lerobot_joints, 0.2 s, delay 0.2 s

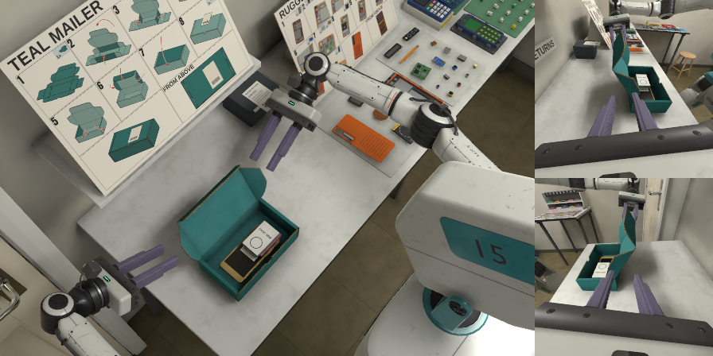R joints 70 29 -63 43 128 -87 -77, 584 -114 949, -12 88 -46, 98 2 -21, 43. L joints 76 38 -79 39 144 -91 -85, 577 212 949, -7 -88 -46, -98 -3 21, 36. Torso joints 346. Base. Camera 124 371 2100, 32 -35 -88, -74 -68 0
{"right_j1.pos": 70.2, "right_j2.pos": 28.7, "right_j3.pos": -62.6, "right_j4.pos": 42.6, "right_j5.pos": 128.0, "right_j6.pos": -87.4, "right_j7.pos": -76.6, "right_grip.pos": 34, "left_j1.pos": 75.7, "left_j2.pos": 38.4, "left_j3.pos": -79.1, "left_j4.pos": 38.6, "left_j5.pos": 143.7, "left_j6.pos": -90.8, "left_j7.pos": -85.4, "left_grip.pos": 28, "t1.pos": 346.0, "forward.pos": 0.0, "left.pos": 0.0, "turn_left.pos": 0.0}

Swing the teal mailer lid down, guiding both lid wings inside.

{"right_j1.pos": 70.0, "right_j2.pos": 28.9, "right_j3.pos": -62.5, "right_j4.pos": 43.6, "right_j5.pos": 128.0, "right_j6.pos": -86.8, "right_j7.pos": -76.1, "right_grip.pos": 27, "left_j1.pos": 75.5, "left_j2.pos": 38.6, "left_j3.pos": -79.0, "left_j4.pos": 39.6, "left_j5.pos": 143.6, "left_j6.pos": -90.1, "left_j7.pos": -84.9, "left_grip.pos": 28, "t1.pos": 346.0, "forward.pos": -0.1, "left.pos": 0.0, "turn_left.pos": 0.0}
